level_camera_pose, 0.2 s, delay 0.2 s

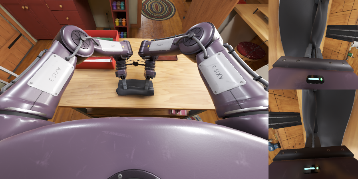R 79 570 311, -14 69 -71, 0 72 69, 6. L -61 573 317, 15 69 -71, 1 -71 -70, 11. Base. Head 0 63. Camera 605, 0 89 46, 100 0 0
R520643328486569429500572569006 L485643329515569429501429430011 B500500500 E500500

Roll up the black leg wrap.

R520643329486569429500572570016 L485644329515569429501429430009
